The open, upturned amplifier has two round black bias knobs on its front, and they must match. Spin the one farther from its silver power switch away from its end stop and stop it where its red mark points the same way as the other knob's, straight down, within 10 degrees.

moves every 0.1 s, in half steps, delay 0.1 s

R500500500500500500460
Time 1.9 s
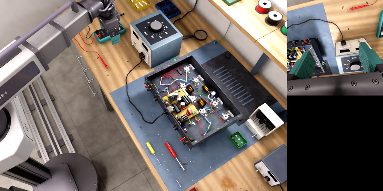C561 R459700431500600500450500586094e444652411

R506500497506504501460
R515500492515510506460
R530496483528518510500
R544490475540526512500
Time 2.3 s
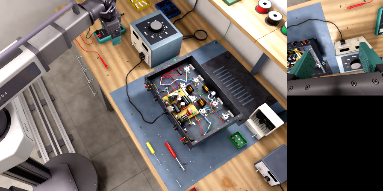C561 R463700429496599513457486589090e448652406

R559482466551536512500
R568470459559542513460
R575458449562548510466
R578450445560550508500
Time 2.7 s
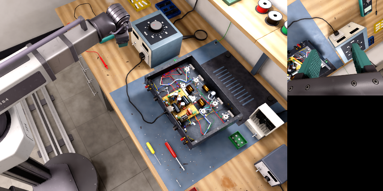C561 R475695422496589546482454587058e457652384

R579444439558550507500
R578440433556550505500
R575438425551548504500
R572436419549550502500
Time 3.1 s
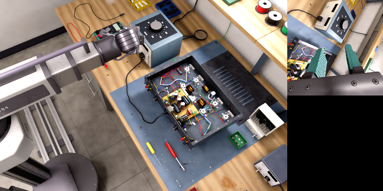C561 R492682407516562576514422561042e461652361

R569436414547548503500
R564438409545548501500
R561440401545548501500
R556440396543548501500
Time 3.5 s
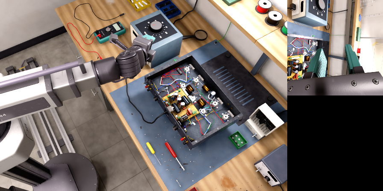C561 R503672391539541582528410532042e461652343

R551442390541546501500
R547446387540546500500
R540448382538546500500
R533452379538546500500
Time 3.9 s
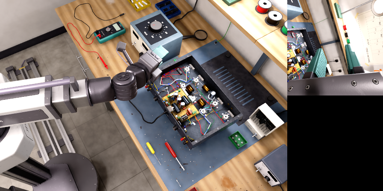C561 R513660365566518573534406492042e457652328

R527456382536542500500
R521464389532538499500
R513472403528534497500
R508478422522528498500
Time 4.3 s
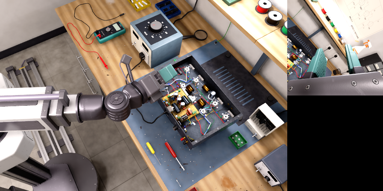C561 R517653344582504557528411465042e452651317

R503484445516520499500
R504488463510512500500
R501494482506506499500
R501498492502504500500
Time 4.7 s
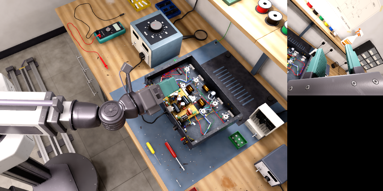C561 R517652337586500551525413457042e450652313

hold
hold
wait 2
R500504502
R500510500e500510500
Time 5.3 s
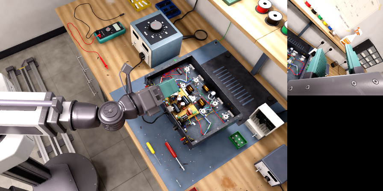C561 R517652337587500550525413457042e450652314

R500518500e500518500
R500526500e500526500
R500532500e500534500
R500540500e500540500
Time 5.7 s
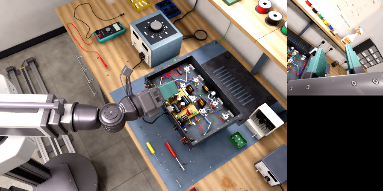C561 R517657337587500550525413457042e450656314

R500546500e500544500
R500552500e500548500
R500558500e500548500
R500562500e500548500
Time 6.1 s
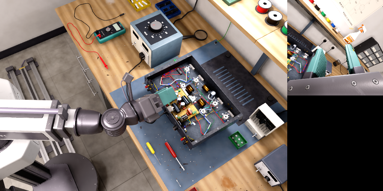C561 R517666337587501550526413457042e450666314

R500560500e500548500
R500556500e500548500
R500556500e500548500
R500554500e500548500
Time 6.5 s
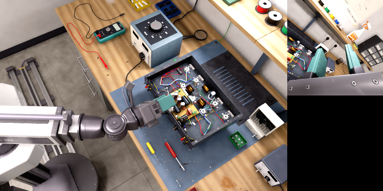C561 R517678337587502550526413458042e450676314

R500554500e500548500
R500552500e500548500
R500558500e500548500
R500558500e500548500
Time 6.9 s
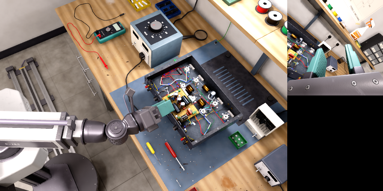C561 R517688337587502550527413458042e450686314

R500554500e500548500
R500554500e500550500
R500554500e500548500
R500556500e500548500
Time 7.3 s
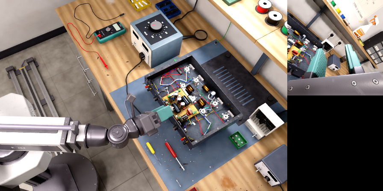C561 R517698337587502550526413458042e450696314

R500556500e500548500
R500554500e500548500
R500554500e500548500
R500554500e500548500
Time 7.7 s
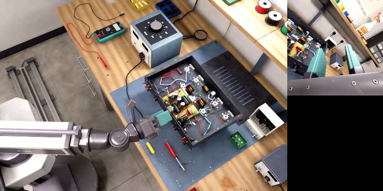C561 R517706337587502550526413458042e450706314

R500556500e500548500
R500556500e500548500
R500554500e500548500
R500554500e500548500
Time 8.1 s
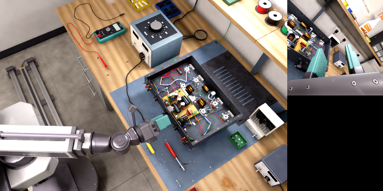C561 R517716337587502550526413458042e450716314

R500556500e500548500
R500556500e500548500
R500556500e500548500
R500556500e500548500
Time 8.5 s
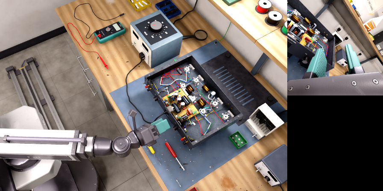C561 R517727337587502550526413458042e450726314

R500554500e500548500
R500556500e500548500
R500554500e500548500
R500554500e500548500
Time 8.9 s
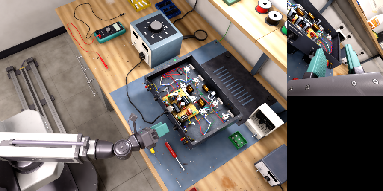C561 R517737337587502550526413458042e450736314

R500552500e500548500
R500552500e500548500
R500548500e500548500
R500542500e500546500
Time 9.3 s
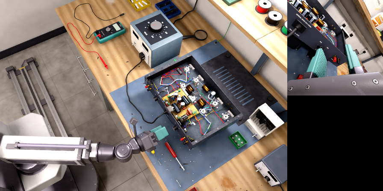C561 R517746337587501550526413457042e450746314

R500532500e500536500
R500522500e500524500
R500514500e500514500
R500508500e500508500
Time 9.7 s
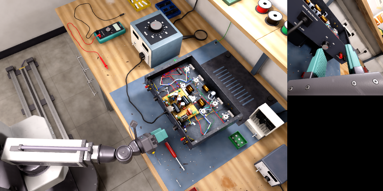C561 R517751337587500550525413457042e450751314

hold
hold
hold
R500506500e500508500
R500522500e500522500
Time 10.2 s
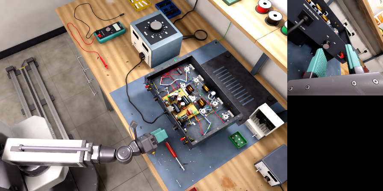C561 R517752337587500550525413457042e450752314

R500538500e502538500
R500544500e502544500
R500536500e502536500
hold
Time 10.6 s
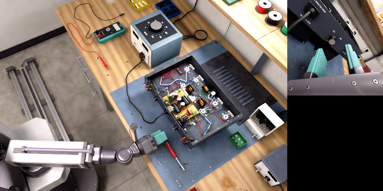C561 R517759337587500550525413457042e450759314

hold
hold
hold
hold
R516500510
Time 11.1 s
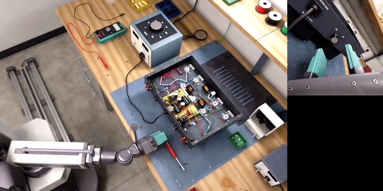C561 R517760337587500550525413457042e450760314

R534500521
R549500528500498500500
R550500530
R545500527
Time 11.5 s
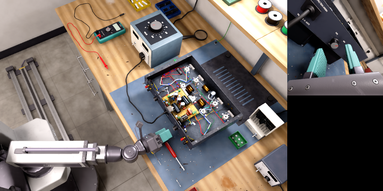C561 R526760343586500551525413457042e458760317

R538500524
R527500516
R516500510
R507500503
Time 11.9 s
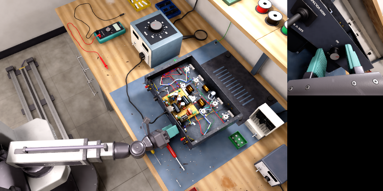C561 R531760346586500551525413457042e464760320

hold
R500500500500500500460
R500500500500500500460
R500500500500500500460
hold
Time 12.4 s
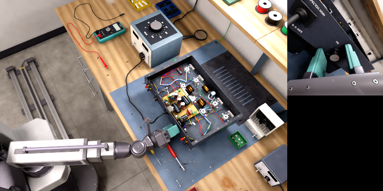C561 R532760346586500551525413457033e465760320

R500500500500500500467
hold
hold
hold
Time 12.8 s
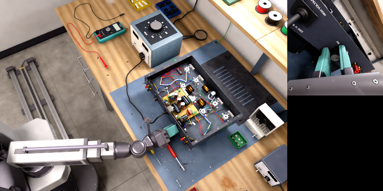C561 R531760346586500551526413457019e464760320

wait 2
R500498500520500511500
R500498500542500524500
R500498500567500540500
R500498500585500549500
R500498500596500555500
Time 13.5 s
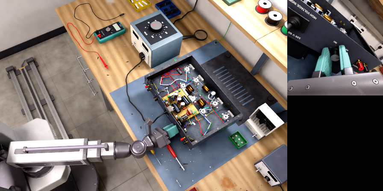C561 R531760346586500551540437433019e464760320

R500498500598500557500
R500498500601500559500
R500498500601500559500
R500498500598500557500
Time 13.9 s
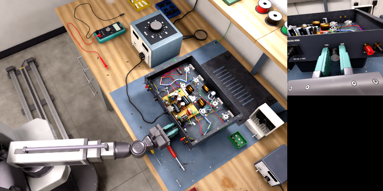C561 R531760346586500551550510414019e464760320

R500498500600500557500
R500498500601500559500
R500498500596500555500
R500498500578500546500
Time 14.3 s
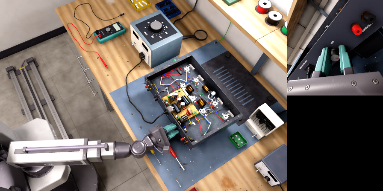C561 R531760346586500551528583452019e464760320

R500498500556500531500
R500498500531500517500
hold
hold
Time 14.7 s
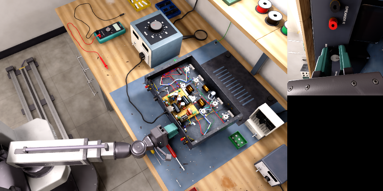C561 R532760346586500551514596476019e464760320

hold
R498498500500500500500
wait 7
R498498500500500500526
hold
hold
hold
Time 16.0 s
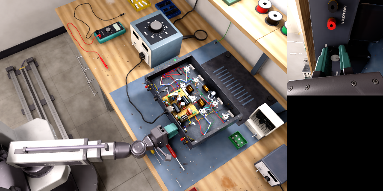C561 R531760346586500551514596476027e464760320

hold
hold
hold
hold
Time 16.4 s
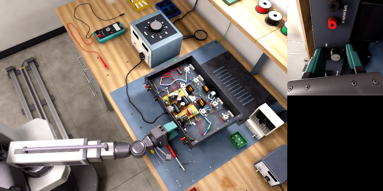C561 R531760346586500551514596476045e464760320

R497500496
R481500485
R461500470
R443498450
R441498439
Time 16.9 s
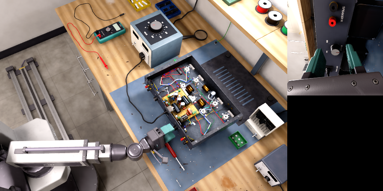C561 R525760341586500551514596476045e458760316

R452500439
R466500453
R484500474
hold
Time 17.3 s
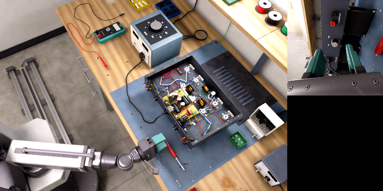C561 R517760331586500551514596476045e450760309

hold
hold
hold
hold
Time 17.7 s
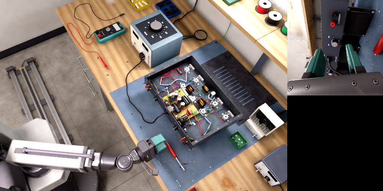C561 R517760331586500551514596476045e450760308

hold
hold
hold
hold
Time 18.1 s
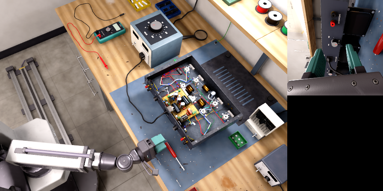C561 R517760331586500551514596476045e450760308

done
